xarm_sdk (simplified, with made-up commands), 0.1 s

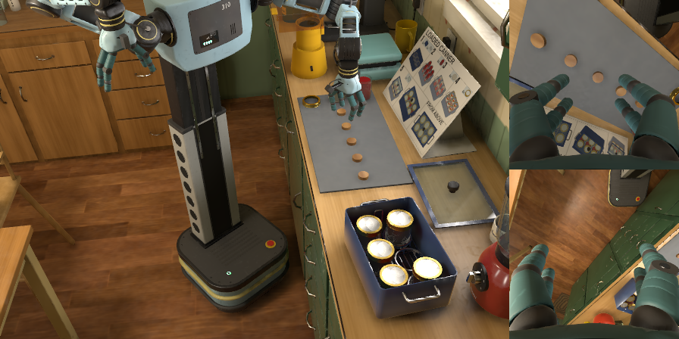R 263 -393 1410, 0 0 -100, 0 100 0, 112, tips 19 -66 131, 19 66 131, -19 66 131, -19 -66 131. L 462 231 1085, 0 0 -100, -100 6 0, 61, tips 19 38 131, 19 -39 131, -19 -38 131, -19 38 131. Base. Camera 1425 -869 2081, -61 45 -65, 64 76 -8
right.set_servo_cartesian([263.2, -393.2, 1410.2, 180.0, -0.1, -179.9])
right.set_gripper_position(850)
right.move_thumb(18.6, -65.9, 131.2)
right.move_index(18.6, 65.7, 131.2)
right.move_middle(-18.6, 65.7, 131.2)
right.move_ring(-18.6, -65.7, 131.2)
left.set_servo_cartesian([461.6, 231.0, 1085.1, -179.8, -0.2, -93.3])
left.set_gripper_position(468)
left.move_thumb(19.0, 38.5, 131.0)
left.move_index(18.6, -39.2, 130.8)
left.move_middle(-18.6, -38.5, 131.3)
left.move_ring(-18.6, 38.0, 130.9)
base.move(0.0, 0.0, 0.0)

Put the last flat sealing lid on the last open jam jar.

right.set_servo_cartesian([263.4, -394.0, 1410.0, 179.9, -0.1, -179.9])
left.set_servo_cartesian([461.9, 230.6, 1085.1, -179.9, -0.2, -93.3])
left.set_gripper_position(466)
left.move_thumb(19.0, 38.4, 131.1)
left.move_index(18.6, -38.9, 130.8)
left.move_middle(-18.6, -38.4, 131.4)
left.move_ring(-18.6, 38.3, 130.9)
base.move(-45.4, 32.3, 0.0)
